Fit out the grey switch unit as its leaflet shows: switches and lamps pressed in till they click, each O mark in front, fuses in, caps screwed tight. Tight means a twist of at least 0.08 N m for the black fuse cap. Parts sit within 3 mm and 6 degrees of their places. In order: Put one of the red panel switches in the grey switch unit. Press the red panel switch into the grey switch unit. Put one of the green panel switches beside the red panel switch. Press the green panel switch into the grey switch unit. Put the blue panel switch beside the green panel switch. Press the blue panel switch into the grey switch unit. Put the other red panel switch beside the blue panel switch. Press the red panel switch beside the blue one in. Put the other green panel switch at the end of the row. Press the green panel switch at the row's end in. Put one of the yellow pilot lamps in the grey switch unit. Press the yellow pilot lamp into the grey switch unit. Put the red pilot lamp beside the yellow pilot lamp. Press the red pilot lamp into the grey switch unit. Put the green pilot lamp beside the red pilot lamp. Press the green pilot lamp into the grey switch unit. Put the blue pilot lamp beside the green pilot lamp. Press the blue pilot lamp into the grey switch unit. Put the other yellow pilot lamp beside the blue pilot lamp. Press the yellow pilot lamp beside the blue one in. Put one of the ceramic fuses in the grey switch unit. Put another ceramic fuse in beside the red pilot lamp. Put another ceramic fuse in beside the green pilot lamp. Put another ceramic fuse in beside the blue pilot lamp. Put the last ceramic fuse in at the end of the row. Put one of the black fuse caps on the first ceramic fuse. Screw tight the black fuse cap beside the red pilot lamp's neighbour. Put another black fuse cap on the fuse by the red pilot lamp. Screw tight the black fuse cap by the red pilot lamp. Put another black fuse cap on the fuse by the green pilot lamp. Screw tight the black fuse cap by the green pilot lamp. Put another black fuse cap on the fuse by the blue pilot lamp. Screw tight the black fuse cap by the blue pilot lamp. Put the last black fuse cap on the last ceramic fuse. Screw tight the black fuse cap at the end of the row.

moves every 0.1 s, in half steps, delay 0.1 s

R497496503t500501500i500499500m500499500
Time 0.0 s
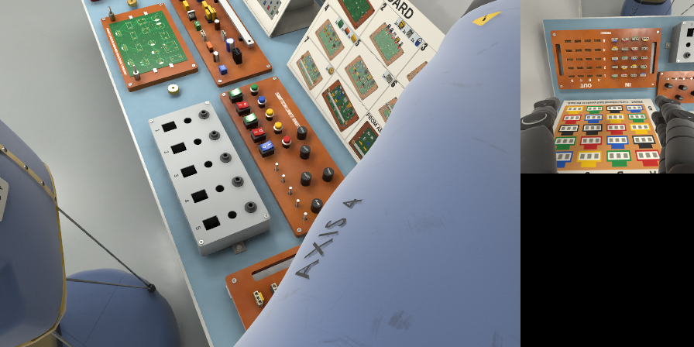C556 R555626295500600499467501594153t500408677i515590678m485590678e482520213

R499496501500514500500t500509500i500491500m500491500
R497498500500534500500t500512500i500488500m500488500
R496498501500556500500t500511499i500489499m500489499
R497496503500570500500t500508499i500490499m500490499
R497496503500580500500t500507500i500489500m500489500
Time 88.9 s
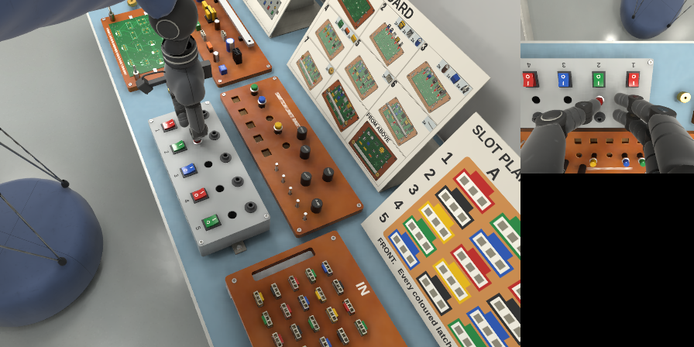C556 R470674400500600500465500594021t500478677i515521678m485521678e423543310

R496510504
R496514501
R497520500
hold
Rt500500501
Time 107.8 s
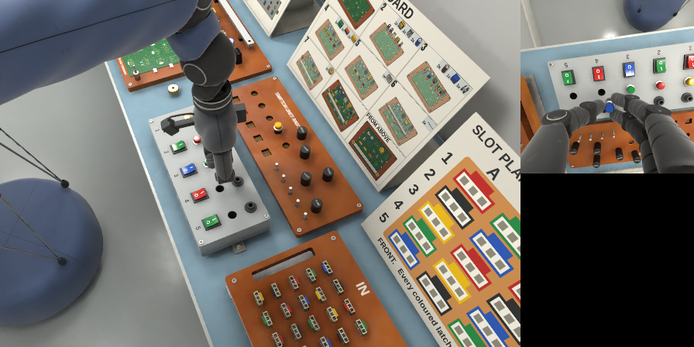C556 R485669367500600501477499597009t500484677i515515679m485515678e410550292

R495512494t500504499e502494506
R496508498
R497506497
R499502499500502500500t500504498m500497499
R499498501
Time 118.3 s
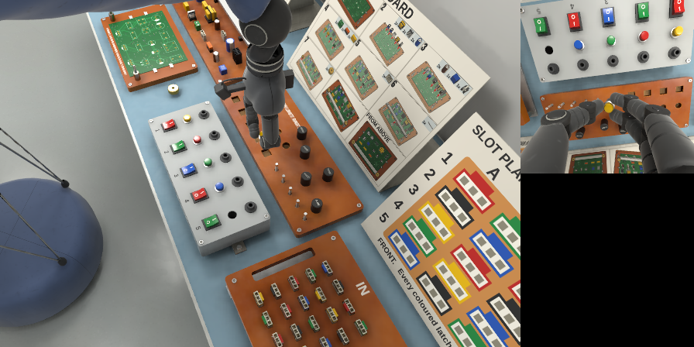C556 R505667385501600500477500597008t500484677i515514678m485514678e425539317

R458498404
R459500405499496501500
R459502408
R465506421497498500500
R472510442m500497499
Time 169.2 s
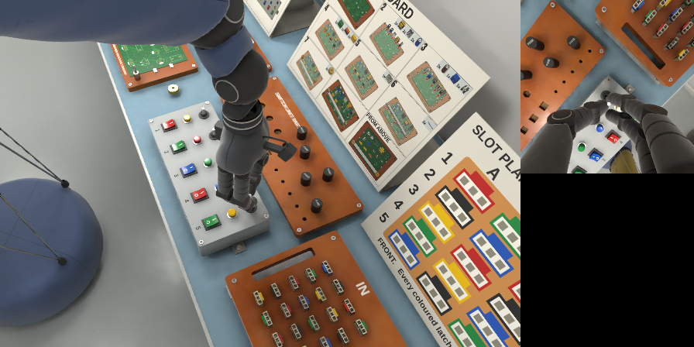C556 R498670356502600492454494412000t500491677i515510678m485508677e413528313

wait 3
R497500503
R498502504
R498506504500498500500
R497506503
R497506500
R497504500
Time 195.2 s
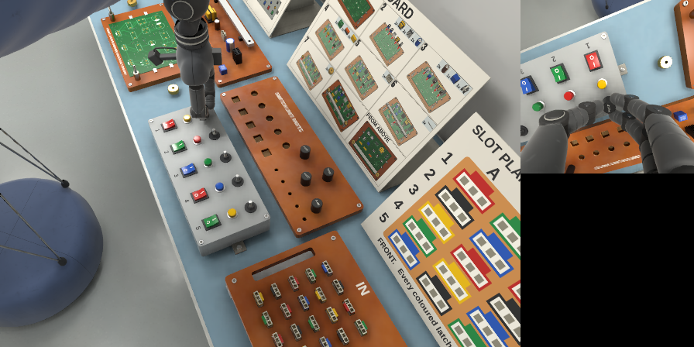C556 R474676413500600500508500600008t500484675i515514678m485514677e434551318

R494496502500598500500
R494496502500598500500e508522491
R494496502500596500500
R496496504500590500500
R496494504500578500500t500514494i500489496m500488496
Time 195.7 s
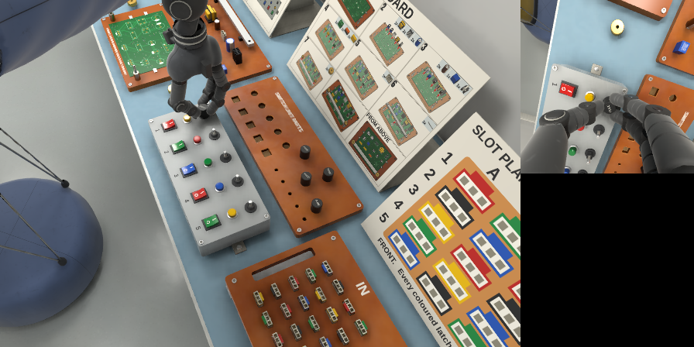C556 R473676414500600500582500557007t500484675i515512677m485515678e435555317

R499494501500548500500t500505498i500499499m500494498
R499492499t500499500i500505501m500498499
Rt500498500i500507501m500499499
Rt500497500i500507501m500500499
Rt500496500i500507501m500501499
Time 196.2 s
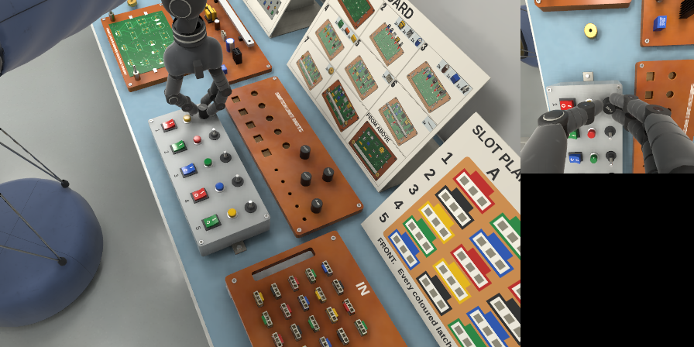C556 R473675414500600500595500531013t500482676i515514677m485519678e436555317

R497496500t500494500i500508500m500504499
Rt500496500i500508500m500504500
R499496501500496500500i500505500
R497496500500470500500t500498501i500501501e502508496
R497496500500440500500i500499500
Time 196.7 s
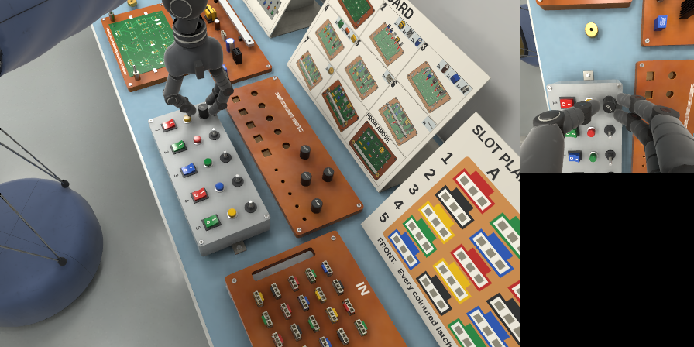C556 R473675414500600500594500535024t500477676i515524678m485522678e435555317

R499496499500418500500e485456516
R499496499501408499500e479440524
R499496499501412499500
R499500499500420500500t500501500i500499500m500499500
R501502499500448500500t500505500i500495500m500496500
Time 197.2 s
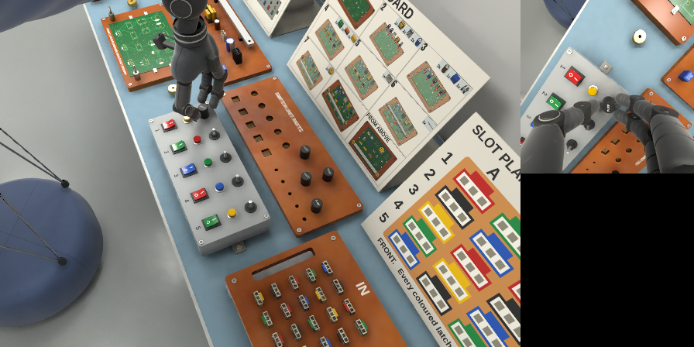C556 R473675413500600500538500592025t500476677i515523678m485522678e432545321

R500500500500478500500
Rt500505500i500495500m500496500
R496496501t500505500i500495500m500496500
Rt500505500i500495500m500496500
Rt500499500i500495500m500496500
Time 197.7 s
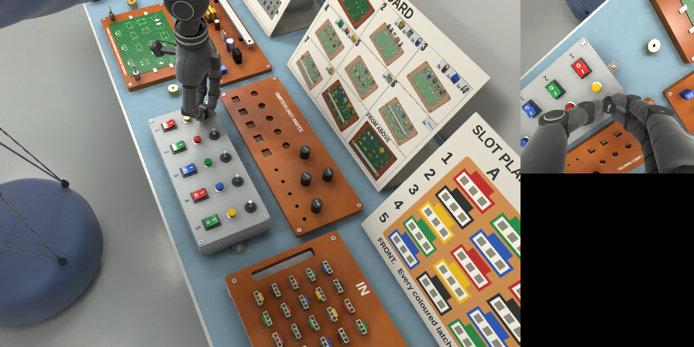C556 R473676413500600500529500596013t500482677i515517678m485518678e432545321

Rt500506498i500496499m500497499
Rt500514494i500491496m500491496
Rt500522490i500485493m500486494
Rt500522489i500485493m500485493
R497496503499522499500t500522490i500485494m500484494
R497494503499550499500t500521490i500485494e506518492
R496494504500576500500e513536481
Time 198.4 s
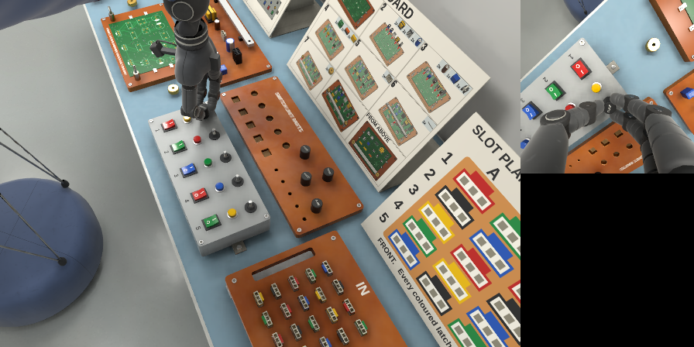C556 R473676413500600500535500594008t500484676i515514677m485515677e432545321

R496496504500592500500i500487494
R497496503500594500500
R497494503500586500500i500490495m500482492e505522490
R500494500500564500500t500512495i500496498m500489496
R501492499500534500500t500501500i500502501m500497500
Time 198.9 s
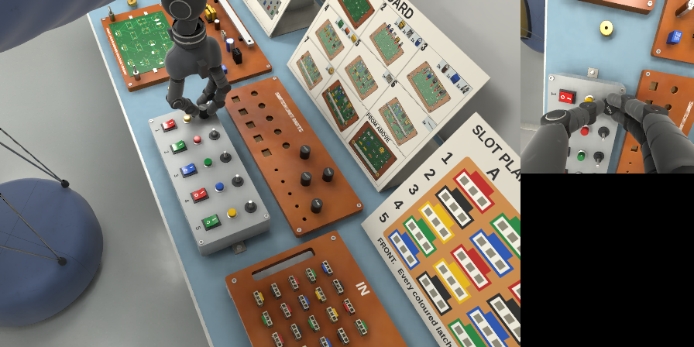C556 R472676414500600500589500545005t500485676i515507675m485518678e434551319

Rt500498500i500505501m500499500
R500492497t500497500i500506501m500500499
Rt500497499i500507501m500502499
Rt500494500i500511501m500504499
Ri500513501m500504499
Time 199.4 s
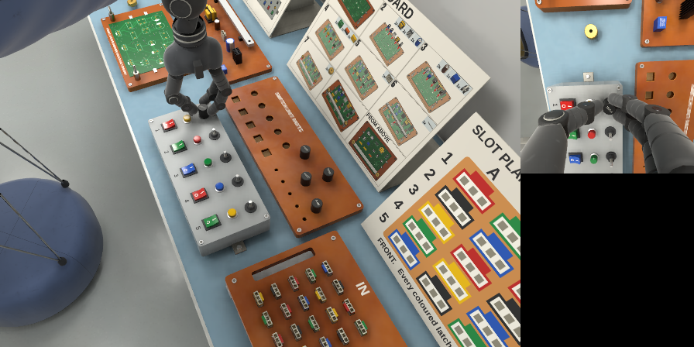C556 R472675414500600500595500531012t500481676i515511676m485521679e434551318

Ri500513502m500502500
R499490501
R497478503t500497501i500501501
R507468496500496500500t500498500i500498500m500499500
R531464486500486500500t500499500
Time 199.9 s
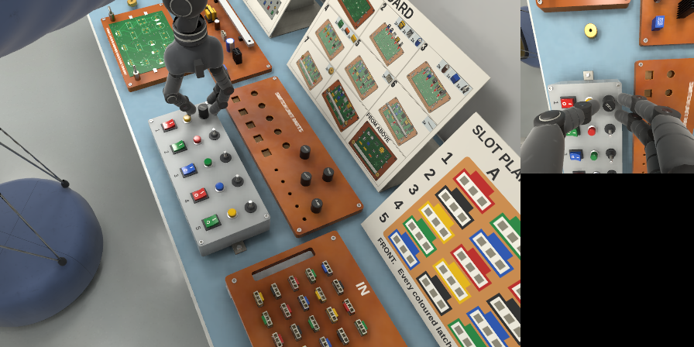C556 R473673414500600500595500531026t500476676i515526678m485524678e434551318

R557470474500470500500e491484502
R576482468500448500500i500499500e496480511
R586492464499432499500
R589496462500426497500
R589496462500426497500
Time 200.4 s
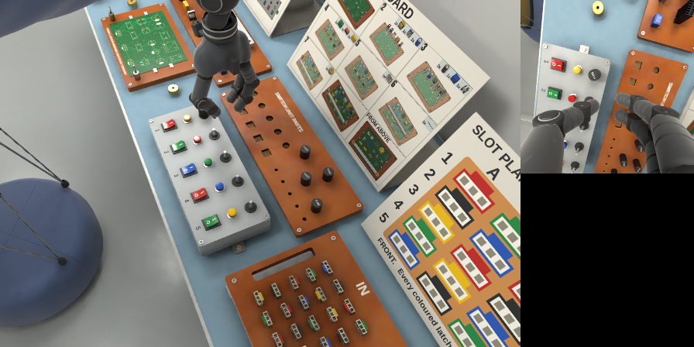C556 R489668407499600500578500563026t500475677i515523678m485523678e432546320

R590494460500426497500
R592496462500424497500
R592500459500422497500
R593502460499424496500
R579514465499438496500
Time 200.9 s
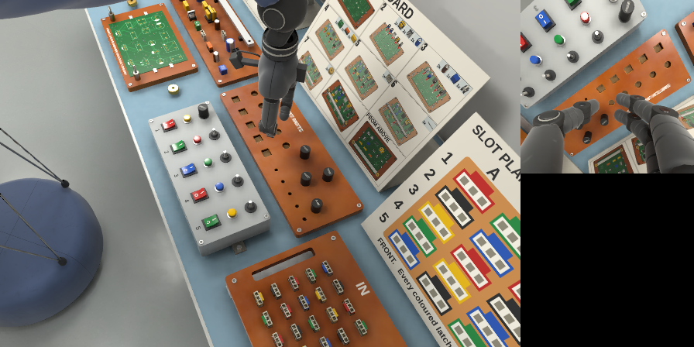C556 R514668396499600501519500598026t500475677i515523678m485523678e435542328

R557528474499456496500
R532532485500476497500
R512526495
R499518499
R496510501
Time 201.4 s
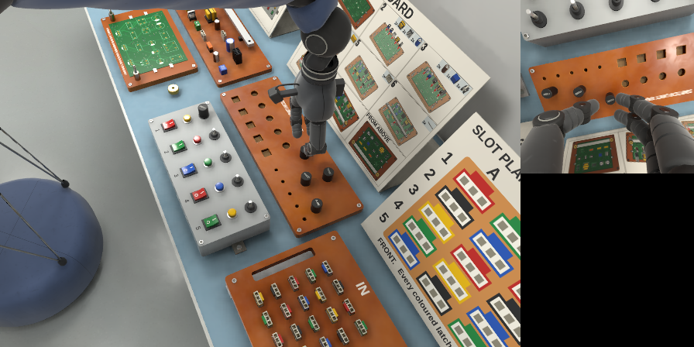C556 R528675390499600500484499599026t500475677i515523678m485523678e439544336

R497504503
R497502503
hold
hold
hold
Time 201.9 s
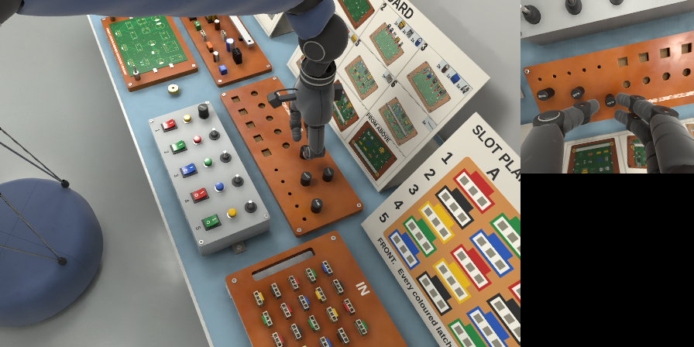C556 R528677391500600500485500599026t500475677i515523678m485523678e440545335

R497502503
R497510505
R498518504
R497520503
R497518500
R497514500
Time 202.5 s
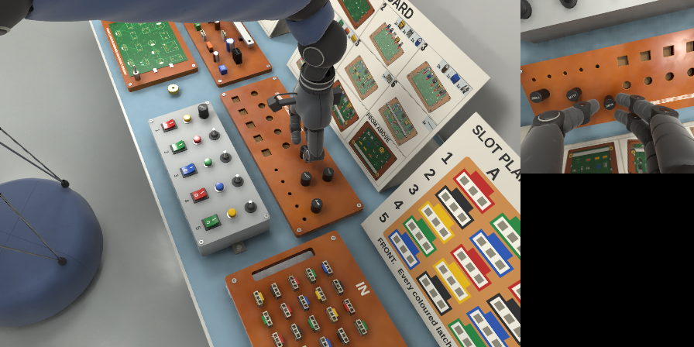C556 R528681391500600500485500599026t500475677i515523678m485523678e441547336

R497508503
R497502503
hold
R497498500t500504500i500496500m500496500
Rt500505500i500495500m500495500
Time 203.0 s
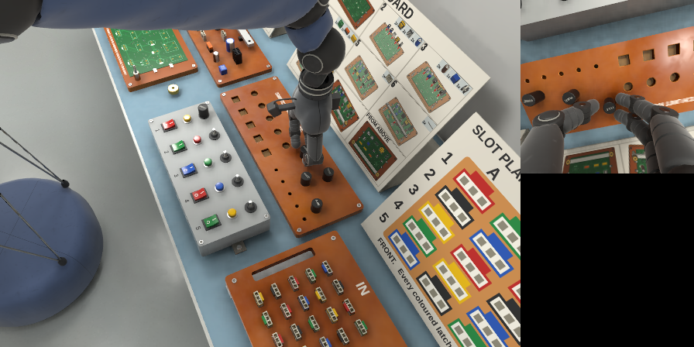C556 R528684391500600500485500599025t500475677i515523678m485523678e442548336

Rt500505500i500495500m500495500
Rt500505500i500495500m500495500
Rt500505500i500495500m500495500
Rt500502500i500495500m500498500
Rt500499500i500495500m500500499
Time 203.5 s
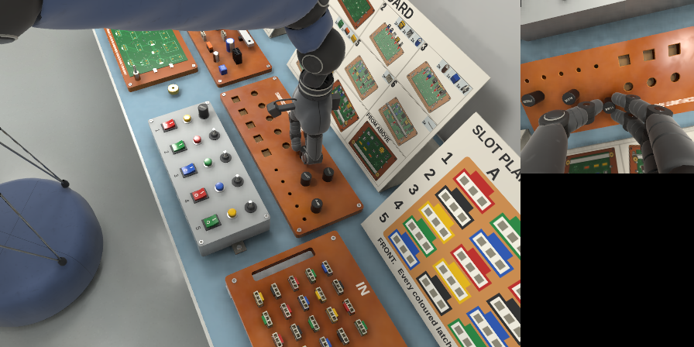C556 R528684391500600500485500599013t500482677i515516678m485517679e442549336

Rt500504499i500498499m500497499
Rt500507497i500497498m500494498
Rt500507498i500499499m500496499
Rt500506498i500497499m500495499
hold
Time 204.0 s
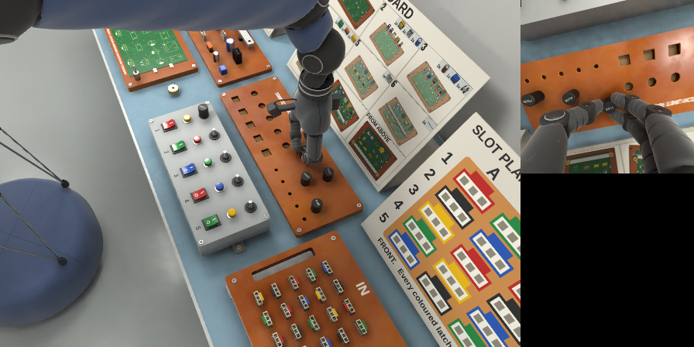C556 R528684391500600500485500599011t500482677i515515678m485517678e442549336

Ri500496498m500495498
hold
Rt500506498
R497494500m500495498
R496484501
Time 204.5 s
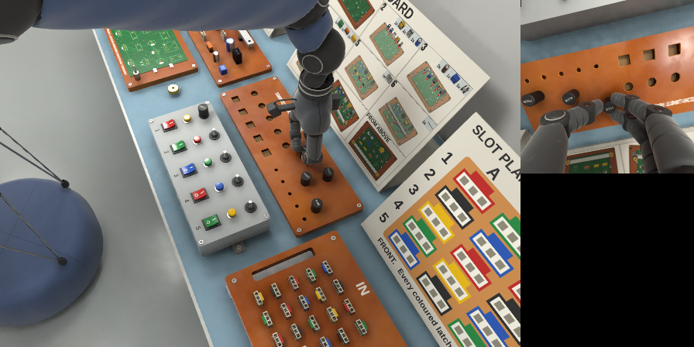C556 R528684391500600500485500599011t500483677i515515678m485516678e442549336

R496468501499496499500
R494446502499484499500
R491430502500470500500
R486434502500444500500
R479446503499418501500m500494498
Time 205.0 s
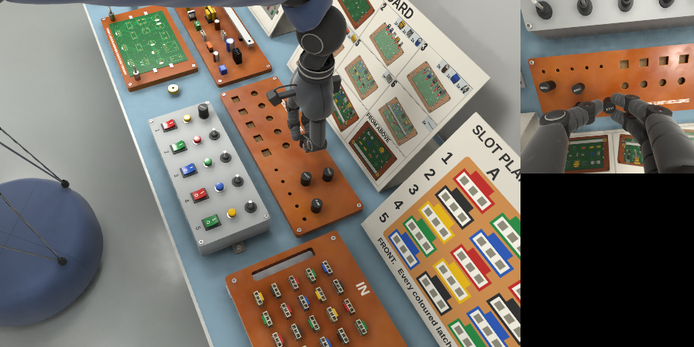C556 R527673391501600500468500595011t500483677i515515678m485516678e438543336

R473458505499408501500t500507497i500495498
R468466507500406500500t500508497m500493498
R463474506500406500500e475464511
R460480506500406500500
R458486507500408500500
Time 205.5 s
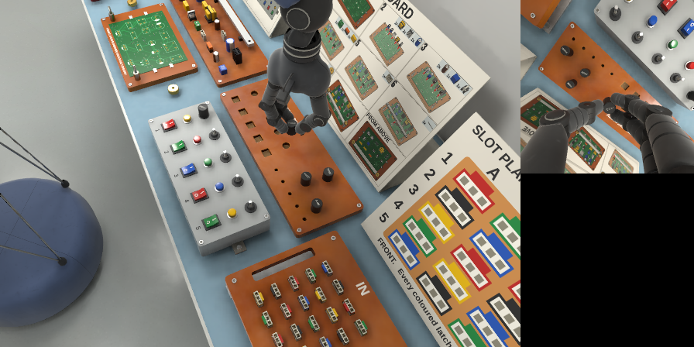C556 R520664393500600500408500538010t500483676i515515678m485516678e430529340

R457492506500410500500e483478505
R456494507500410500500e490498482
R458496507500412500500e495512467
R458498507500410500500e498514467
R457498509500410500500e494508476
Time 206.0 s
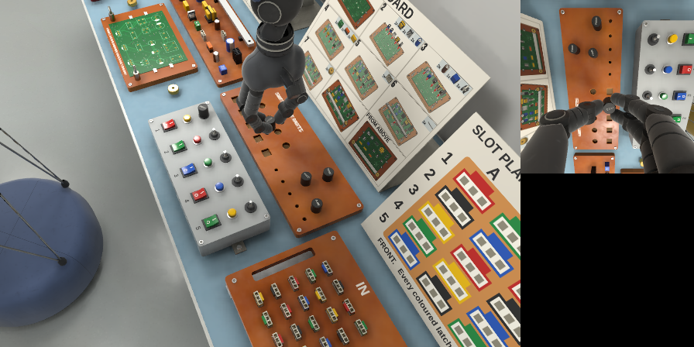C556 R509663394500600500410500457010t500483676i515515678m485516678e425524338

R455496510500410500500e496512471
R454496508500408500500e493506477
R454498506500406500500e496510474
R456496507500406500500e494506481
R456498507500406500500e497516473
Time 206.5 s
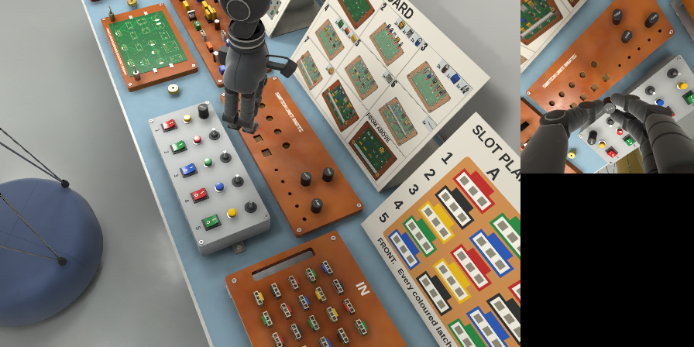C556 R498663396501600500473500404010t500483676i515515678m485516678e421525330

R454498508499406501500e496510480
R454498508499406501500e500518473
R455498510500406500500e499512477
R451504508501414501500e492500488
R448506508501426501500e489490499
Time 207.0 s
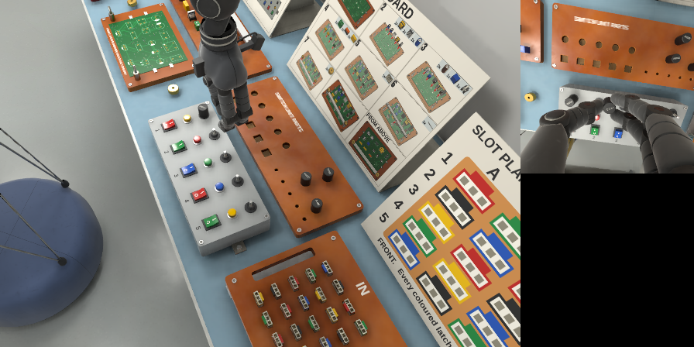C556 R486664398501600500556500417010t500483676i515515678m485516678e419527324

R458510507500450500500e494496500
R476514506500478500500e506506498
R489516502
R494512500
R497506500500500500500
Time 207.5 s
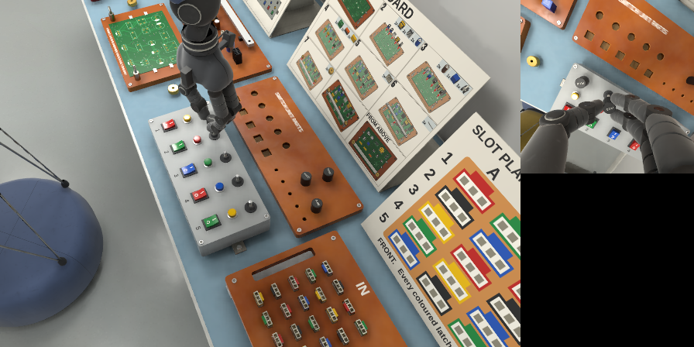C556 R479668399500600500578500437010t500483676i515515678m485516678e418526323

R497502500
hold
hold
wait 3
R501500504
R504504507500498500500
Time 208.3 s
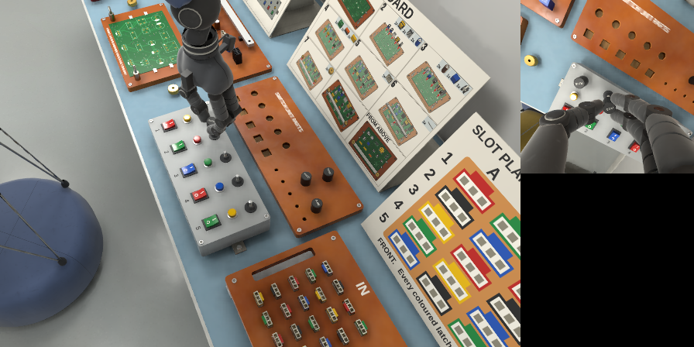C556 R479669399500600500578500438010t500483676i515515678m485516678e419526324

R502512506
R499516501
R497518500
R496516501
R496512501
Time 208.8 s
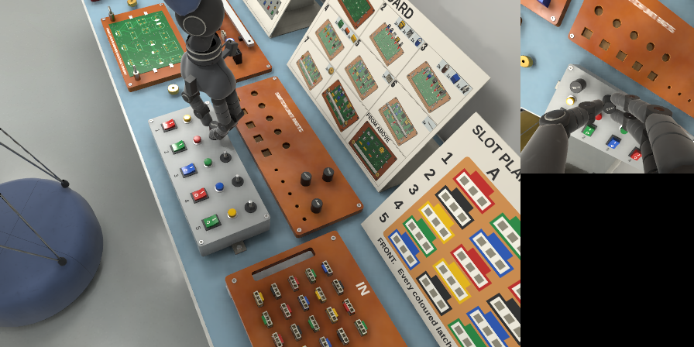C556 R480673400500600500579500438010t500483676i515515678m485516678e421528325

R497506500499506499500
R499502501499532499500
R499500501500562500500i500497500
R500500500501584499500
R500500500500596500500
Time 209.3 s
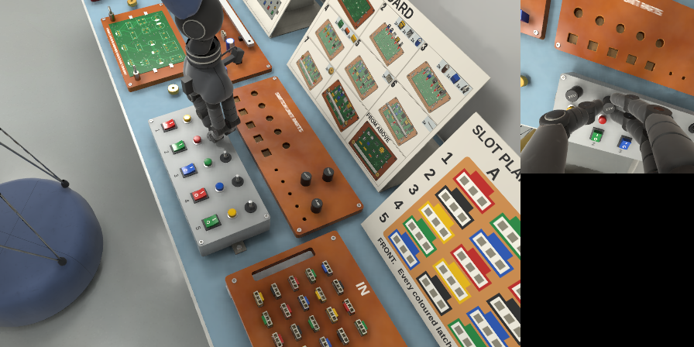C556 R480675400500600500556500417010t500483677i515514678m485516678e422530324

R500500500500600500500
R499500501500600500500
R497500500500600500500e513536475
R497500500500600500500
R497500500500600500500
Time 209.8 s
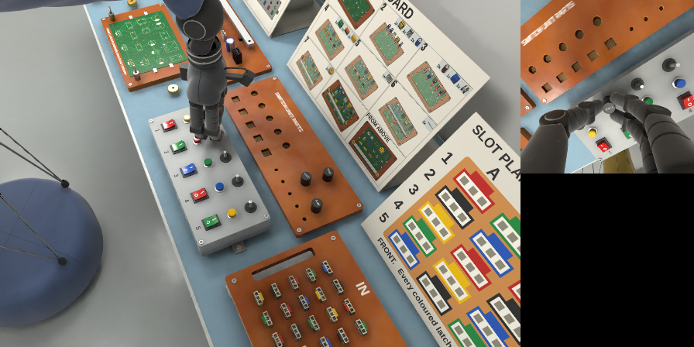C556 R480675400500600500470500405010t500483677i515514678m485515678e425536319

R497500500500600500500
R497500500500600500500
R496500501500600500500
R496500501500602500500
R494500500501600501500e510532484
